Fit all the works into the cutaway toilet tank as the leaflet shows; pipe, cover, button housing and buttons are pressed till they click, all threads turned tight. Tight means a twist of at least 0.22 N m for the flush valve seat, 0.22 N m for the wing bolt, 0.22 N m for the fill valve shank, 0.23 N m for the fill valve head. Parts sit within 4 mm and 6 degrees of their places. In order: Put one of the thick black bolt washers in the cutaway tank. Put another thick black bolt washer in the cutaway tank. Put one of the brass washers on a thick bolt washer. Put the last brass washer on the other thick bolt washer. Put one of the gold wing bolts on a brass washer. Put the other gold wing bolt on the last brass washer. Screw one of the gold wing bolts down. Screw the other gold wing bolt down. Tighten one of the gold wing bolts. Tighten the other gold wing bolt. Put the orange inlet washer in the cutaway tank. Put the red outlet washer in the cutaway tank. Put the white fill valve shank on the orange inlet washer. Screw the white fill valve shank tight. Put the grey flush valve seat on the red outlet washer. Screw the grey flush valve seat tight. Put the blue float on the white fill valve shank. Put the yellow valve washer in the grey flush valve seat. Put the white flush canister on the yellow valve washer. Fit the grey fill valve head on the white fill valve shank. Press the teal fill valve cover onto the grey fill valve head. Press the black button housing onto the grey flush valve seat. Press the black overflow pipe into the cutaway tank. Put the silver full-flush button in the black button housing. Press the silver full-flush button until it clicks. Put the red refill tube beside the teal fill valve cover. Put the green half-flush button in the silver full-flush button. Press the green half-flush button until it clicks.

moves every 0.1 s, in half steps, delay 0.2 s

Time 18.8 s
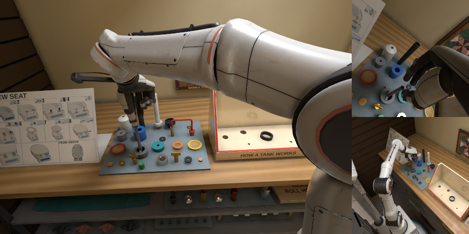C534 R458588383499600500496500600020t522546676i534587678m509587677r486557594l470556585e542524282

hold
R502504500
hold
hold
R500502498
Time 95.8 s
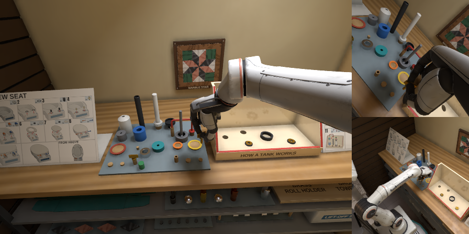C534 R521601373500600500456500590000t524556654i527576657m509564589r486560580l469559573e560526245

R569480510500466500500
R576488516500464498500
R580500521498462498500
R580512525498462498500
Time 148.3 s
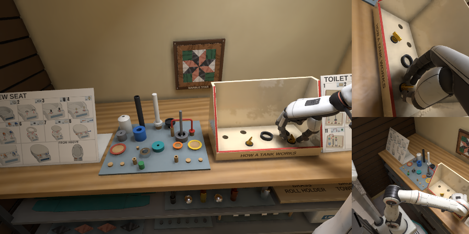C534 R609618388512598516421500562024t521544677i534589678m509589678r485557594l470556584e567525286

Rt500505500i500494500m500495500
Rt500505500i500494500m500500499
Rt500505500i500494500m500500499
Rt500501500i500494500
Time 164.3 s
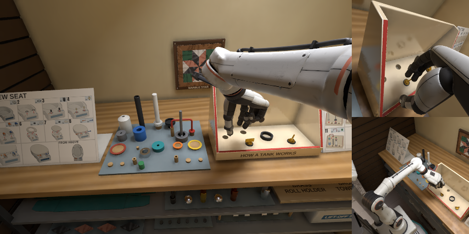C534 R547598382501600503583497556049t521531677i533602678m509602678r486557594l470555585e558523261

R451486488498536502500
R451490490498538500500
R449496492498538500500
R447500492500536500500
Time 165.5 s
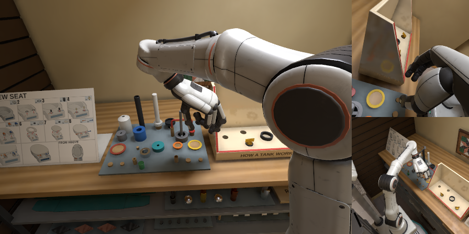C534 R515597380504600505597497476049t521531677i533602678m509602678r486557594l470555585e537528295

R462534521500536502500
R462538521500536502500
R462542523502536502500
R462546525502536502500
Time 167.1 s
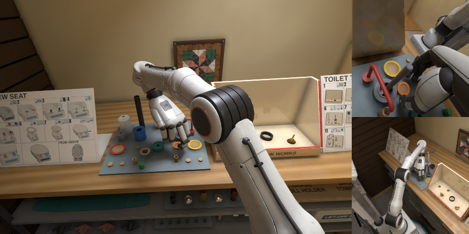C534 R494620392506600503562499421049t521531677i533602678m509602678r486557594l470555585e520550326

R502532498
R502520498
hold
hold
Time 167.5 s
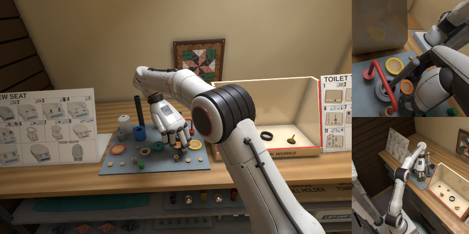C534 R494626392505600505562501421049t521531677i533602678m509602678r486557594l470555585e520550325

hold
Rt500506500i500495500m500496500
hold
Rt500506500i500495500m500495500
Rt500504500i500495500m500496500
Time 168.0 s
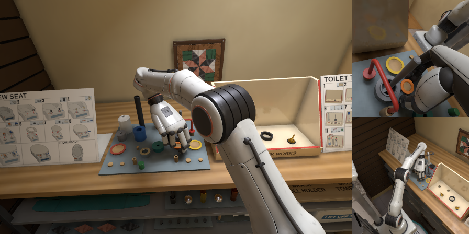C534 R494626392505600505562501421044t521534677i533599678m509600678r486557594l470555585e520550325

Rt500504500i500495500m500496500
Rt500499500i500499500m500496500
Ri500501500m500495500
Rt501504499i500497499m500500499
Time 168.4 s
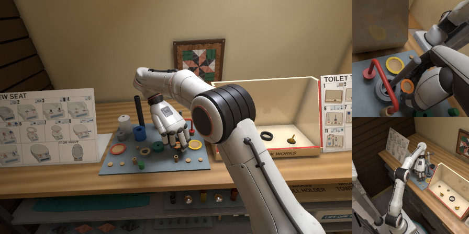C534 R494626392505600505562501421036t521538677i534595678m509595678r486557594l470555585e520549325

Rt501509498i500496499m500500499r499501497l500501497
Rt500507499m500501500r500500496l500500496
Rt500505499m500499500r500500496l500500496
Rr500500496l501501496
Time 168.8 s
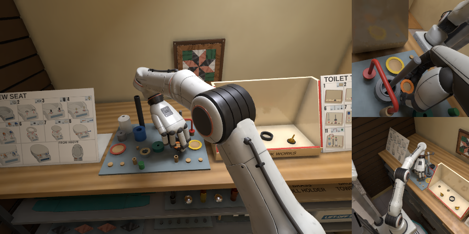C534 R494626392505600505562501421035t521538676i534595678m509594677r486558592l470556583e520549325

Rm500498499r500501496
Rl500501497
Rr499501498
Rt501505499r499501498
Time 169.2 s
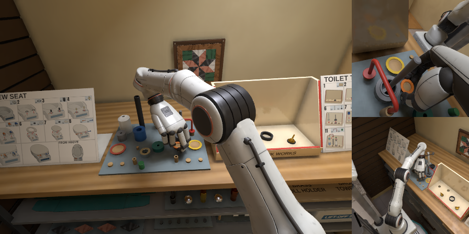C534 R494626392505600505562501421035t521538676i534595678m509594678r486558587l470557578e520549325

Rl500500499
Rr500501498
hold
Rt501506499i499496499l501501499
Rr500501499
hold
R502498498
R504484498500498500500r500500499l500500499
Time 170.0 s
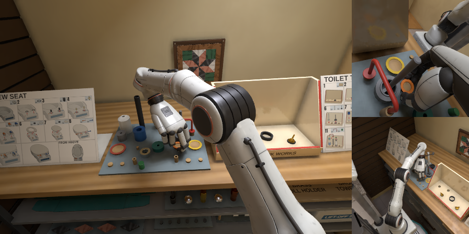C534 R494626392505600505562501421035t521538676i534594678m509594677r486560583l469558576e520549325

R506470496500494500500
R515456487500484500500
R524452476500476500500
R532450471500468500500
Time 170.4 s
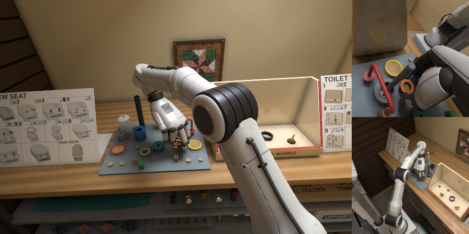C534 R495620391505600505566501425034t521538676i534594678m509594677r486559582l469558575e522547322

R534452471500464498500
R536456471500464498500
R536460471500464498500
R536464473500464498500
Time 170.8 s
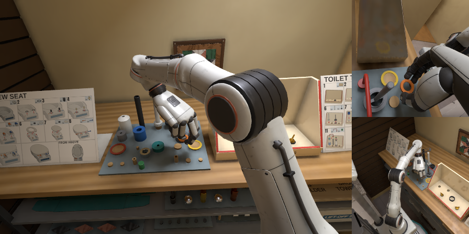C534 R502609385503600507583502444034t521538676i534594678m509594677r486559582l469558575e527536310

R536466475500464498500
R536470479500464498500
R538472479500464500500
R539476481500466500500
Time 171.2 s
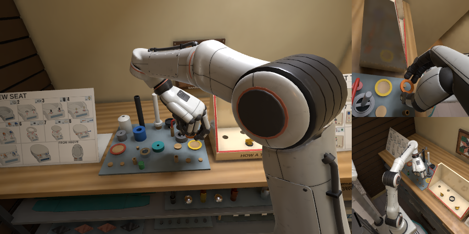C534 R509602380501600507595501469034t521538676i534594678m509594677r486559582l469558575e535528297

R543478484500464498500
R543482486500464498500
R545486488500464498500
R548490492500466500500
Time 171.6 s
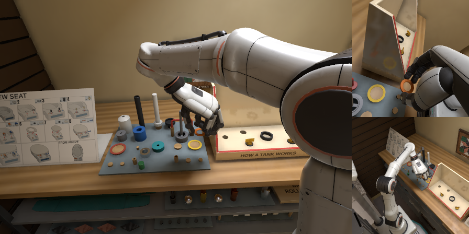C534 R518597377499600507600501496034t521538676i534594678m509594677r486559582l469558575e545524284

R548494498500466500500
R548498502502464500500
R548500504502464498500
R549502508502464498500
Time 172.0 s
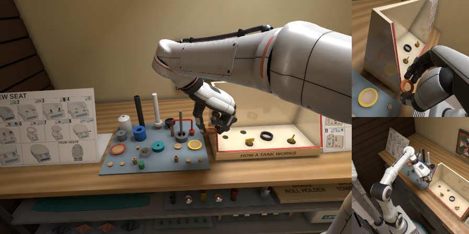C534 R528595376497600506597502523034t521538676i534594678m509594677r486559582l469558575e554522272

R547506514502466500500
R548512518502466500500
R544518520502464500500
R542524525502464500500
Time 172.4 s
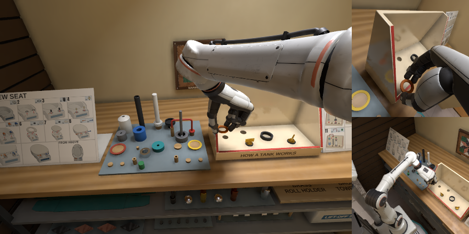C534 R538596379495600505587501548034t521538676i534594678m509594677r486559582l469558575e559523262

R540530527502466500500
R536536527502466500500
R532542527504464500500
R531550530504464500500
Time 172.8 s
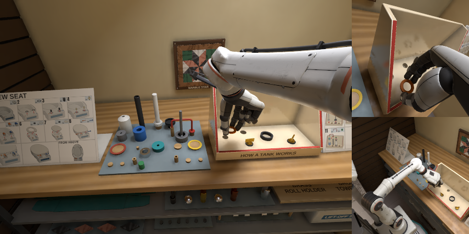C534 R547602384494600503571502570034t521538676i534594678m509594677r486559582l469558575e559523257

R528556528504466502500
R522552522502474502500
R515544515502482500500
R509528509504490500500
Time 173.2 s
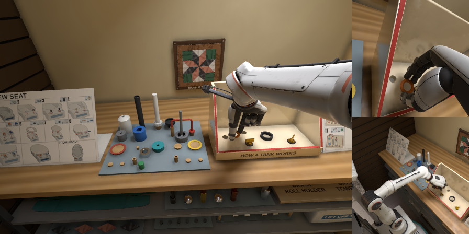C534 R552613389493600502551502586034t521538676i534594678m509594677r486559582l469558575e556523258

hold
R500502500502500500500
hold
R498502502
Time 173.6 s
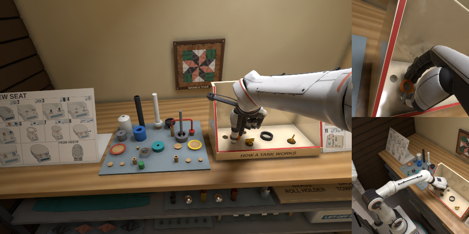C534 R553616391493600503547501588034t521538676i534594678m509594677r486559582l469558575e556523259

R487506513
R474510526
R469512533
R469510533
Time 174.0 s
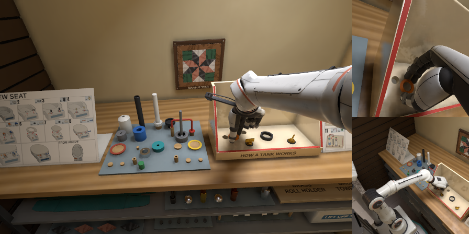C534 R550617393494600503547501588034t521538676i534594678m509594677r486559582l469558575e556523262

R480512520
R491514509
R498510502
hold
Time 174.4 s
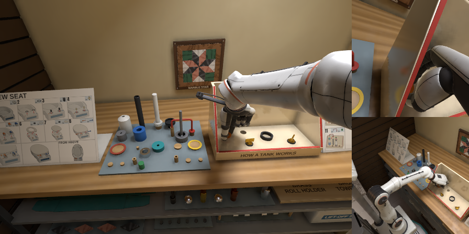C534 R546619398494600502547501588034t521538676i534594678m509594677r486559582l469558575e555522269

hold
Rt500505499i500497499r500501499
Rt500502500i500499500m500499500r500500499
Rt500499500i500501500m500501500r500499500
Rt500499500i500501500m500502500
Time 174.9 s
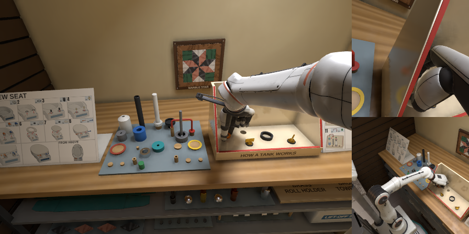C534 R546620398493600503547501588035t521538676i534595678m509594677r486560582l469558575e555522269

Rt500498500i500502500m500502500
Rt500498500i500503500m500503500r500501500
Rt500497500i500504500m500503500r500500501l500500501
Rm500503500r500498504l500500503
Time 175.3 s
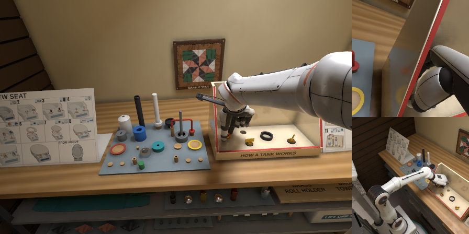C534 R546620398493600503547501588039t521536677i534597678m509596677r486559582l469558575e555522269

Rr500496505l500500504
Rt501499500r500497505l501498507
R500498500r500500503l501497505
R500478500m500501500r500500503l501498504
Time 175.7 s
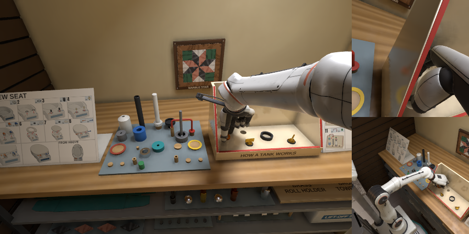C534 R546620398493600503547501588044t521534677i534600678m509599678r486556587l469558578e555522269

R500452496r500500503
R499424482r500500503l501500502
R495410466
R487412445r500501502
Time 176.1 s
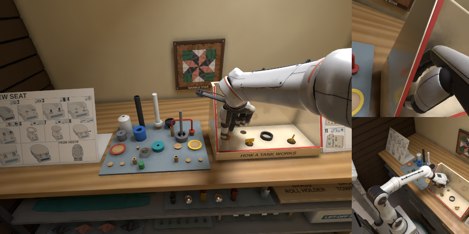C534 R546612398493600503547500588045t521533677i534600678m509600678r486556591l470555583e556523264

R478430428498502500500
R461448419496508498500
R445466416496518496500t500497500i500503500m500503500
R424488432494524495500t500491500i500508500m500508500
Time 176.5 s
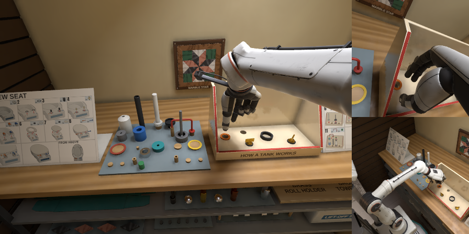C534 R542595385494600504549500587045t521533677i534600678m509600678r486556593l470555584e560525250

R410502449494528495500t500488500i500512500m500512500
R397516472494526495500m500509500
R391522489494524495500t500495500
R388528503494518497500
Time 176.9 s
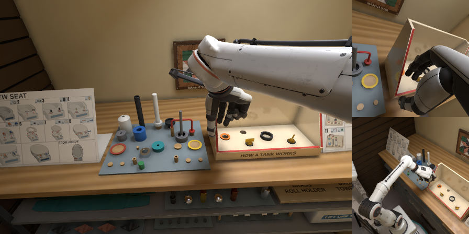C534 R526591372498600504564498577065t521523677i534610678m509611678r486556593l470555584e565524256

R390530509
R393532515496502502500
R393532519
R396532523
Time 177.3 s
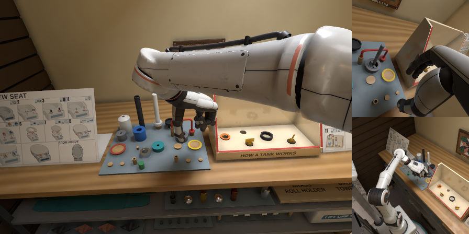C534 R502596372501600502572498569071t521521677i534613678m509613678r486556593l470555584e552522274

R396534523
R396536523
R396534525
R396534525
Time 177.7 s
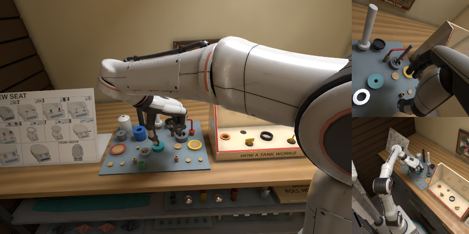C534 R479603377501600501572499569071t521521677i534613678m509613678r486556593l470555584e535526286

R396536527
R396536527
R396536527
R400538526
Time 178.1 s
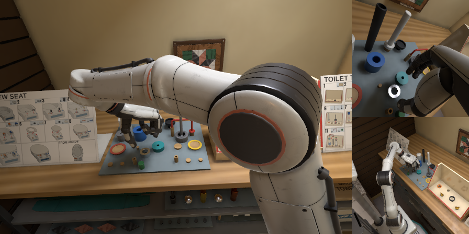C534 R457609382501600501572499569071t521521677i534613678m509613678r486556593l470555584e517535297

R402542526
R418540523
R439536517
R469522509
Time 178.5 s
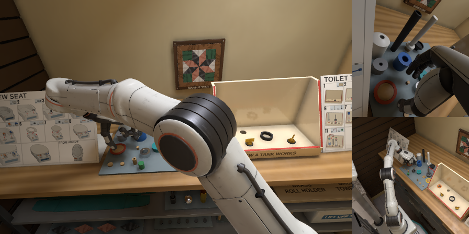C534 R436617388501600500572499569071t521521677i534613678m509613678r486556593l470555584e500550305

R488510503
hold
hold
R502514500
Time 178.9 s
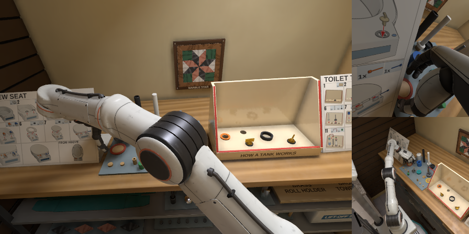C534 R429621389500600501572499569071t521521677i534613678m509613678r486556593l470555584e496554307

R502526500
R502528500
R502520500
R500514500
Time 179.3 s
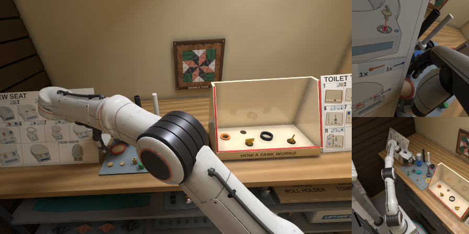C534 R429624389500600501572500569071t521521677i534613678m509613678r486556593l470555584e496554307

R502512500
hold
R502504498
hold
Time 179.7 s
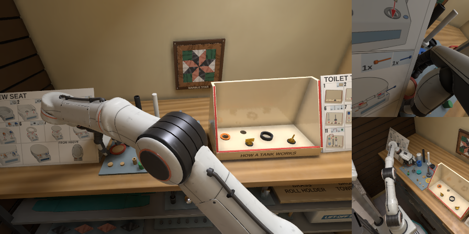C534 R429626390500600501572500569071t521520677i534612678m509613678r486556593l470555584e496555307

hold
R502502498t500506500i500495500m500495500
hold
R502502500t500506500i500495500
Rt499500500i500495500m500500501
Rt500499500i500495500
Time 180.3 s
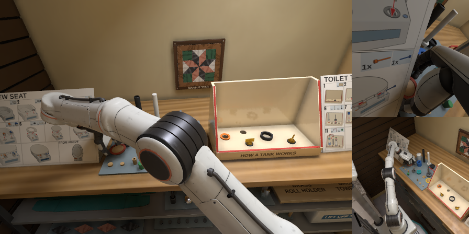C534 R429626389499600501572500569064t522524677i534609678m509609678r486556593l470555584e496555307

Ri500495500
Rt501505500i499500500m500499500
Rt501508499m500498499r499501497l500500497
Rr500500496l501500496
Ri500497499m500497499r500500496
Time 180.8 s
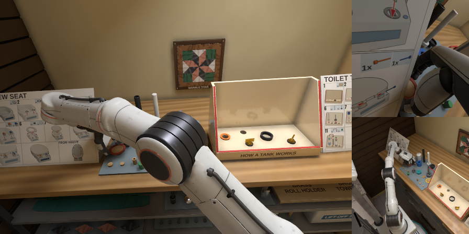C534 R429626390500600501572500569062t521523677i534606678m509608678r486557593l470555584e496555307

Rr500500496l501501496
Rt500505500r500501496
hold
R502498498r499501498l500501498
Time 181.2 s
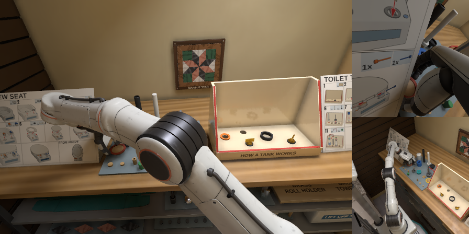C534 R429626390500600501572500569061t522525676i534607678m509608678r486557588l470556579e496555307

R506486498
R512472495m500497500r499502498l500501498
R537466487502498500500
R566466476
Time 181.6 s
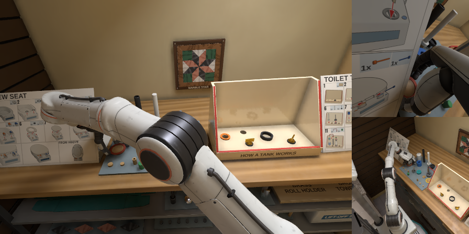C534 R430625389500600501572500569061t522525677i534606678m509608678r486558585l470558577e497553307

R588464471500496500500
R598464468498496500500
R603466465500496500500
R603468465500496498500
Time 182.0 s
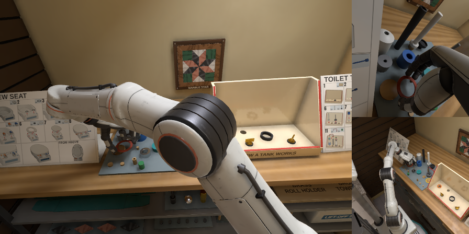C534 R444617384499600502570500571061t522525677i534606678m509608678r486559584l469558576e513537298

R603468465500494498500
R604470467498494498500
R606470469498496498500
R604472471500496498500
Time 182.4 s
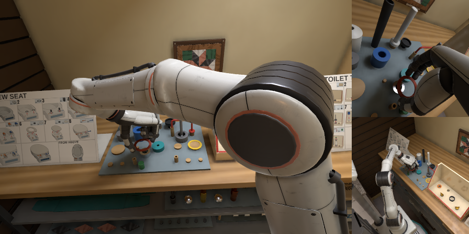C534 R466610377498600502567500574061t522525677i534606678m509608678r486559584l469558576e534526286

R606474473500494496500
R606474477500494496500
R609476481498494498500
R609476485498494498500
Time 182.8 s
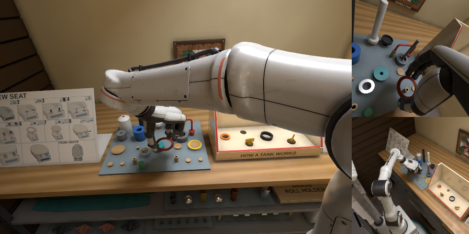C534 R489604371498600501563500577061t522525677i534606678m509608678r486559584l469558576e552522273

R610480491500494498500
R610482495500494498500
R612486501500494496500t499506499i500498500
R611492507502494496500
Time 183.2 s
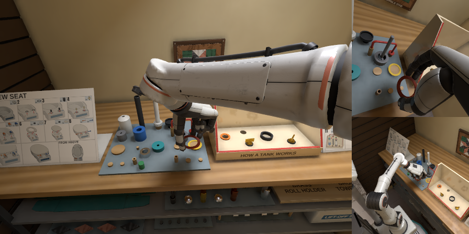C534 R512599368498600501559501580061t522525677i534606678m509608678r486559584l469558576e565524257

R608504519502494498500
R605514533502494498500
R602520544502494498500
R600524548502496496500
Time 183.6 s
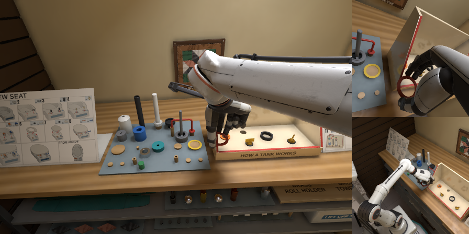C534 R536599370498600500555501584061t521525677i534606678m509608678r486559584l469558576e565527245

R598526550502496496500
R597528552502496498500
R597528552504496498500
R597530552504496498500
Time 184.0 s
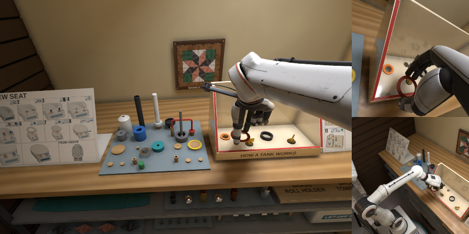C534 R557604380498600499551501586061t521525677i534606678m509608678r486559584l469558576e556525249

R597532554504496498500
R593534553
R578534544504498496500
R555530532
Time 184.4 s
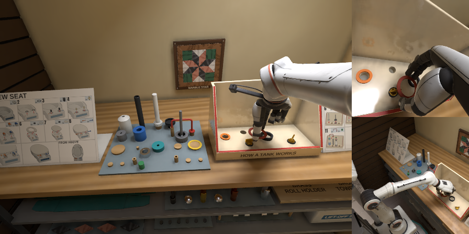C534 R577610391498600500548501588061t521525677i534606678m509608678r486559584l469558576e553523262

R530518518
R511508507502500498500
hold
hold
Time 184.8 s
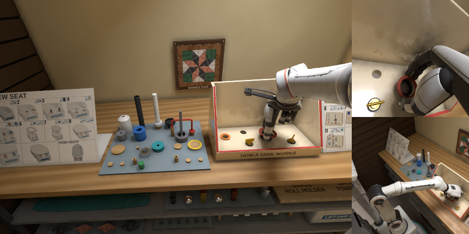C534 R587615396499600500547500588061t521525677i534606678m509608678r486559584l469558576e554522268

Rt501505499
hold
hold
R498502502
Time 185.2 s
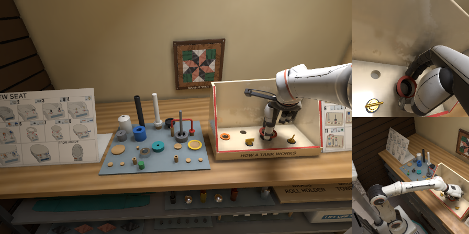C534 R587615396500600501547500588061t521525676i534606678m509608678r486559584l469558576e554522268

hold
hold
hold
R500508500
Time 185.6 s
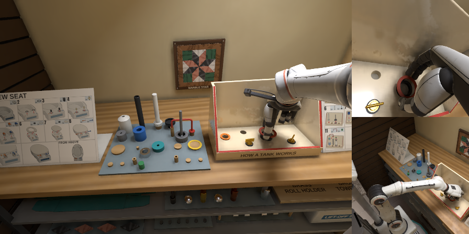C534 R587615397500600501547500588061t521525676i534606678m509608678r486559584l469558576e554522268

R500514502
R500516502
R500512500
hold
hold
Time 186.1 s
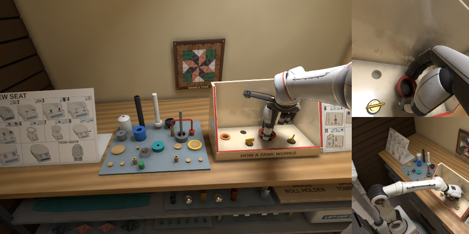C534 R587618397500600500547500588061t521525676i534606678m509608678r486559584l469558576e554522269

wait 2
R500502500
R500506500
R500510500
R500512498
